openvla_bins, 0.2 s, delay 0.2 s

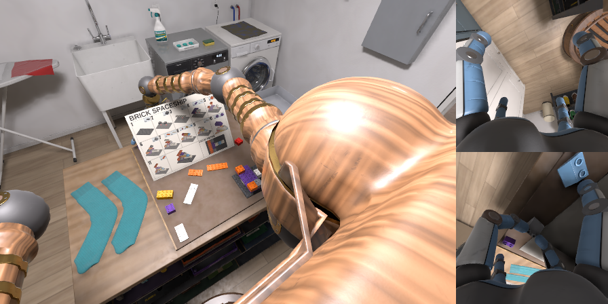R -347 -77 1078, -8 68 73, 42 68 -60, 25, tips 0 -22 163, 117 0 176, 0 22 163, -126 0 173. L -704 475 374, 0 66 75, 65 -57 51, 195, tips 0 110 179, 110 0 179, 0 -110 179, -110 0 179. Base. Head -50 48. Camera 1664, 0 -66 -75

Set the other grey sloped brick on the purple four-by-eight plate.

128 127 128 128 128 128 13 128 128 128 128 128 128 128 127 128 130 128 129 128 128 128 128 128 128 255 128 128 128 128 128 128 128 128 128 128 128 128 128 128 128 128 128
